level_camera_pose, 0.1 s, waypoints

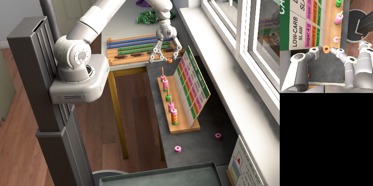R 60 943 1694, 5 91 -40, -99 1 -10, 23, tips 0 -24 175, 30 107 171, 0 23 178, -30 104 172. Camera 1083, -6 56 82, 99 11 0
R515736674505591460401501490023t500500500i500500500m500500500r500500500

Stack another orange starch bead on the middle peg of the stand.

R513731656495591459401500512009t500506499i500496502m500492498r500492504
